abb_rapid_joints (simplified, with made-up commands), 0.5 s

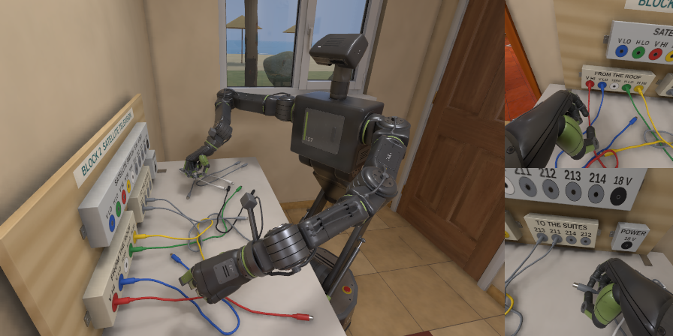R joints 93 77 -107 128 -141 63 -56, 468 -302 76, 31 39 -87, 69 -72 -8, 1, tips 17 35 106, 19 57 107, 7 45 62, -10 43 56, -22 42 51. L joints 79 18 -65 28 108 -56 -3, 714 130 116, -12 -63 -77, -98 19 0, 10, tips 17 -29 106, 17 -65 107, 6 -43 74, -10 -40 66, -21 -39 60. Torso joints 374. Base. Camera 914 481 574, -62 -64 -45, -73 68 3
T_ROB_R: MoveAbsJ [92.6,76.7,-107.2,127.9,-141.0,62.6,-56.0], v10, fine, tool0;
T_ROB_R: g_MoveTo 0.5;
T_ROB_R: Set_thumb [17.2,35.3,105.7];
T_ROB_R: Set_index [18.9,56.6,107.0];
T_ROB_R: Set_middle [6.6,45.0,62.3];
T_ROB_R: Set_ring [-10.4,43.1,56.0];
T_ROB_R: Set_little [-22.1,42.1,50.8];
T_ROB_L: MoveAbsJ [79.1,18.5,-64.8,27.9,107.8,-56.1,-2.9], v10, fine, tool0;
T_ROB_L: g_MoveTo 9.8;
T_ROB_L: Set_thumb [17.5,-29.4,106.4];
T_ROB_L: Set_index [17.5,-65.2,107.5];
T_ROB_L: Set_middle [6.2,-43.2,74.4];
T_ROB_L: Set_ring [-9.8,-39.9,65.6];
T_ROB_L: Set_little [-21.4,-39.3,59.6];
Set_torso [373.7];
Set_base [0.0,0.0,0.0];

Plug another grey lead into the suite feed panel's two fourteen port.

T_ROB_R: MoveAbsJ [93.1,57.9,-102.8,119.1,-132.4,90.4,-25.3], v200, fine, tool0;
T_ROB_R: g_MoveTo 0.0;
T_ROB_R: Set_thumb [19.6,50.5,97.3];
T_ROB_R: Set_index [21.6,42.6,98.8];
T_ROB_R: Set_middle [6.6,44.8,62.5];
T_ROB_R: Set_ring [-10.7,43.5,55.9];
T_ROB_R: Set_little [-21.7,42.1,50.9];
T_ROB_L: MoveAbsJ [79.0,18.6,-64.9,28.1,107.8,-56.0,-2.9], v10, fine, tool0;
T_ROB_L: g_MoveTo 9.7;
T_ROB_L: Set_thumb [17.4,-29.5,106.4];
T_ROB_L: Set_index [17.4,-64.9,107.4];
T_ROB_L: Set_middle [6.3,-43.4,74.7];
T_ROB_L: Set_ring [-9.9,-39.8,65.6];
T_ROB_L: Set_little [-20.7,-39.5,58.9];
